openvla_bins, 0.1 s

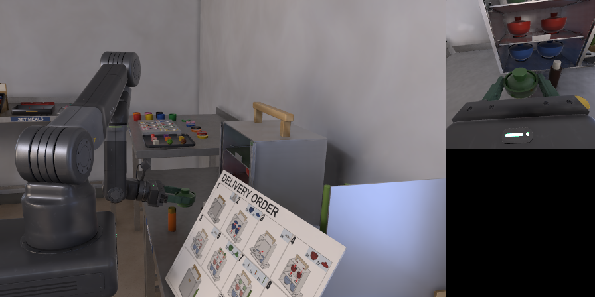R -129 156 1298, 94 16 31, 27 24 -93, 71. Base. Camera 1306, 3 -97 -24

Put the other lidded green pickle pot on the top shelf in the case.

137 117 117 128 131 128 142 128 128 128
